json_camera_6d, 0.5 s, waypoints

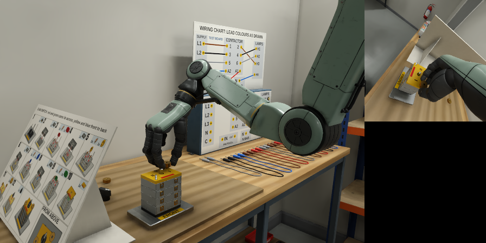R -42 107 804, -3 98 19, -82 9 -57, 21, tips 20 37 149, 30 77 150, 8 77 150, -13 48 79. Base. Camera 399, 2 -98 -19
{"arm": {"position": [-0.042, 0.107, 0.804], "rotation": [0.572, 0.174, -0.801, -0.820, 0.089, -0.566], "gripper": 0.021, "thumb": [0.020, 0.037, 0.149], "index": [0.030, 0.077, 0.150], "middle": [0.008, 0.077, 0.150], "ring": [-0.013, 0.048, 0.079]}, "base": [0.000, 0.000, 0.000]}

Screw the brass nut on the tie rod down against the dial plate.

{"arm": {"position": [-0.042, 0.107, 0.804], "rotation": [0.401, 0.183, -0.897, -0.916, 0.061, -0.397], "gripper": 0.002, "thumb": [0.021, 0.052, 0.144], "index": [0.030, 0.071, 0.148], "middle": [0.008, 0.070, 0.147], "ring": [-0.013, 0.048, 0.075]}, "base": [0.000, 0.000, 0.000]}
